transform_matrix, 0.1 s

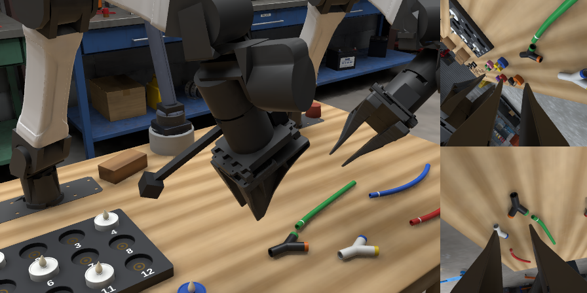R 418 -120 106, 1 47 -88, -100 9 3, 34. L 402 78 116, -12 -80 -59, 75 32 -58, 23. Camera 795 -439 421, -74 53 -42, 58 81 0
right matrix: -0.091 -0.996 0.012 0.418 -0.879 0.086 0.469 -0.120 -0.469 0.032 -0.883 0.106; gripper: 0.034
left matrix: -0.648 0.752 -0.120 0.402 0.515 0.317 -0.796 0.078 -0.561 -0.578 -0.593 0.116; gripper: 0.023

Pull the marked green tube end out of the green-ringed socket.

done
